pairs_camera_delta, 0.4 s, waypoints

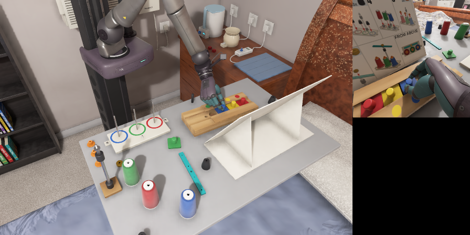R 199 -49 1069, 59 71 38, -34 65 -68, 6, tips 16 31 124, 16 60 125, 7 45 63, -10 43 56, -22 41 51. Base. Camera 754, -1 -73 -68

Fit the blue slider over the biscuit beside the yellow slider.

position x=+2 y=+0 z=+0 rotation rx=+0.1 ry=+0.0 rz=-0.1 grip=+8 thumb thumb_x=+0 thumb_y=-6 thumb_z=+0 index index_x=+0 index_y=+4 index_z=+0 middle middle_x=+0 middle_y=+0 middle_z=+1 ring ring_x=+0 ring_y=+0 ring_z=+0 little little_x=+0 little_y=+0 little_z=+0 | base forward=+0 left=+0 turn_left=+0.0
